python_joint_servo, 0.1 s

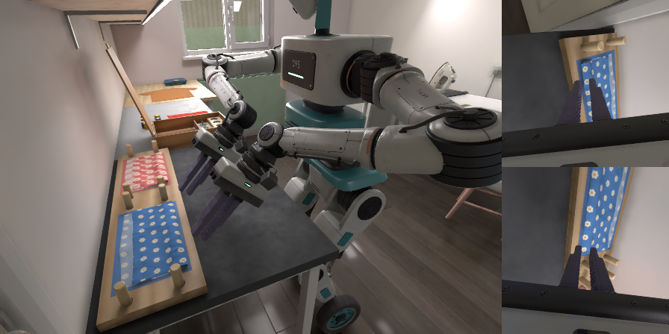R joints 89 -4 -106 92 44 -80 13, 524 102 85, 69 5 -72, 72 5 69, 16. L joints 77 70 -96 129 -149 65 -11, 510 290 84, 69 5 -72, 72 5 69, 16. Torso joints 317. Base. Camera 523 722 475, -26 -84 -49, -95 31 -3
right.servo_j([1.560, -0.066, -1.845, 1.611, 0.769, -1.397, 0.222])
right.gripper.move(0.016)
left.servo_j([1.344, 1.221, -1.668, 2.256, -2.597, 1.130, -0.189])
left.gripper.move(0.016)
torso.move(0.317)
base.move(0.000, 0.000, 0.000)

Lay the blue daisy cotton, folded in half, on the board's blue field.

right.servo_j([1.597, -0.046, -1.761, 1.704, 0.890, -1.489, 0.209])
right.gripper.move(0.056)
left.servo_j([1.415, 1.275, -1.618, 2.356, -2.401, 1.229, -0.257])
left.gripper.move(0.056)
